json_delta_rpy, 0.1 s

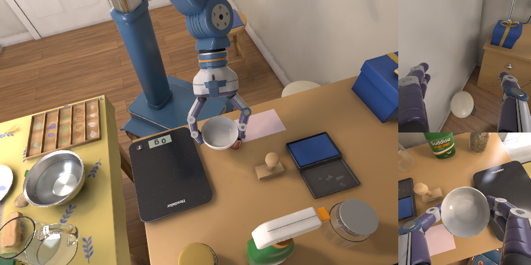R 579 -467 97, 31 -49 -82, -86 -52 -2, 74, tips 0 -46 146, 12 44 146, -12 47 146. L 630 230 187, 82 -21 -53, -31 -94 -11, 126, tips 0 75 145, 12 -74 147, -12 -74 147. Camera 731 -732 556, -35 44 -82, 87 49 -11

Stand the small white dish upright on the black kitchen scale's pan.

{"right": {"position": {"x": -14.3, "y": -18.7, "z": -0.9}, "rotation": {"roll": -0.3, "pitch": 0.5, "yaw": -2.2}, "grip": 0.47}}
